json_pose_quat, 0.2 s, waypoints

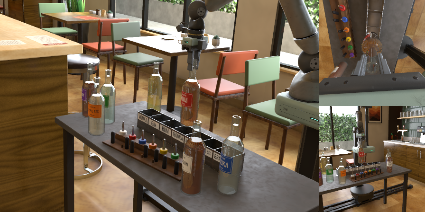R 485 -251 360, 0 0 -100, -98 -18 0, 27. Base. Camera 1640 950 749, -60 -73 -32, -78 62 6
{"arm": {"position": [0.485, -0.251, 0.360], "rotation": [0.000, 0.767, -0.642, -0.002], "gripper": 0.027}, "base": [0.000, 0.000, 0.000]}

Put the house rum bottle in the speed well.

{"arm": {"position": [0.481, -0.336, 0.360], "rotation": [0.000, 0.789, -0.614, 0.000], "gripper": 0.017}}
